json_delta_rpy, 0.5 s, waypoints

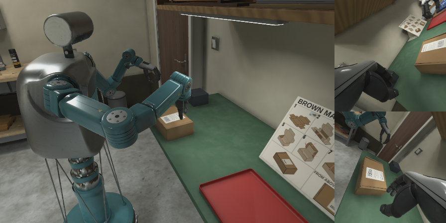R 523 -162 1035, 3 8 -100, 37 93 8, 35, tips 15 21 124, 21 72 126, 4 72 125. L 450 309 1032, 24 -9 -97, -91 32 -26, 16, tips 15 -32 125, 21 -62 125, 5 -62 125. Base. Camera 341 -1019 1496, 12 88 -46, 99 -16 -5

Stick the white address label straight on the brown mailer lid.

{"right": {"position": {"x": 7.5, "y": -24.5, "z": 6.6}, "rotation": {"roll": 0.3, "pitch": -0.1, "yaw": -3.3}, "thumb": {"thumb_x": -0.2, "thumb_y": -0.2, "thumb_z": 0.0}, "index": {"index_x": 0.5, "index_y": 0.0, "index_z": -0.2}, "middle": {"middle_x": 0.1, "middle_y": 0.1, "middle_z": 0.0}}, "left": {"position": {"x": 0.0, "y": 0.2, "z": -0.2}, "rotation": {"roll": 0.1, "pitch": -0.8, "yaw": 0.4}, "grip": 0.18, "thumb": {"thumb_x": -0.1, "thumb_y": 0.0, "thumb_z": 0.0}}, "base": {"forward": 0.2, "left": 0.5, "turn_left": 0.0}}
